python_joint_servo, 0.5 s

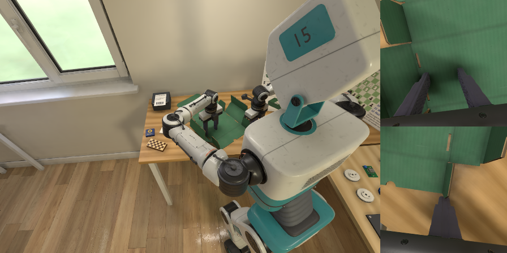R joints 86 42 -99 120 82 -81 69, 370 -149 789, 0 0 -100, 15 -99 0, 0. L joints 87 16 -101 81 89 -78 70, 496 54 775, 1 0 -100, 10 -100 0, 58. Torso joints 289. Base. Camera -159 433 1648, 63 -24 -74, -45 -89 -9
right.servo_j([1.510, 0.741, -1.736, 2.089, 1.431, -1.410, 1.212])
right.gripper.move(0.000)
left.servo_j([1.526, 0.285, -1.769, 1.408, 1.557, -1.356, 1.226])
left.gripper.move(0.058)
torso.move(0.289)
base.move(0.000, 0.000, 0.000)

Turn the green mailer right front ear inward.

right.servo_j([1.557, 0.724, -1.687, 2.033, 1.510, -1.460, 1.163])
right.gripper.move(0.001)
left.servo_j([1.498, 0.273, -1.785, 1.389, 1.544, -1.330, 1.214])
torso.move(0.288)
